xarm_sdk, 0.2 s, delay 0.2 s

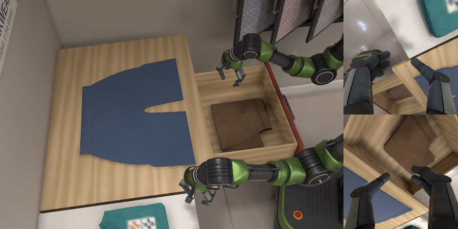R 595 -112 308, 0 0 -100, -94 34 0, 45, tips 0 -32 145, 12 30 146, -12 30 146. L 630 449 308, 0 0 -100, 97 -25 0, 44, tips 0 31 146, 12 -30 147, -12 -30 147. Base. Camera 534 973 1453, 18 -59 -79, -97 -23 -5
right.set_servo_cartesian([594.6, -111.6, 307.9, 180.0, 0.0, -109.7])
right.set_gripper_position(303)
right.move_thumb(0.0, -31.9, 145.0)
right.move_index(11.5, 30.1, 146.3)
right.move_middle(-11.5, 30.3, 146.4)
left.set_servo_cartesian([630.4, 449.0, 308.1, -179.8, -0.1, 75.4])
left.set_gripper_position(297)
left.move_thumb(0.0, 31.0, 145.8)
left.move_index(11.5, -30.2, 146.7)
left.move_middle(-11.5, -30.2, 146.7)
base.move(0.0, 0.0, 0.0)

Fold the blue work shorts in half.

right.set_servo_cartesian([595.2, -111.4, 307.6, 179.9, 0.0, -109.7])
right.set_gripper_position(305)
right.move_thumb(0.0, -32.0, 145.1)
right.move_index(11.5, 30.3, 146.3)
right.move_middle(-11.5, 30.4, 146.4)
left.set_servo_cartesian([630.9, 449.1, 307.6, -179.7, 0.0, 75.4])
left.move_thumb(0.0, 31.3, 145.8)
left.move_index(11.5, -30.1, 146.9)
left.move_middle(-11.5, -30.1, 146.9)
base.move(81.5, 90.2, -12.3)
